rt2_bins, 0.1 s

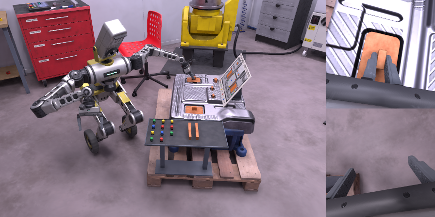R 388 -282 613, 39 -23 -89, -50 -87 0, 110. L 71 775 481, 36 42 -83, 76 -65 0, 16. Base. Camera 1522 -571 1505, -67 47 -57, 58 82 -1

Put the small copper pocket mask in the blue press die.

0 128 128 128 128 128 128 0 128 128 124 128 128 128 252 128 128 128
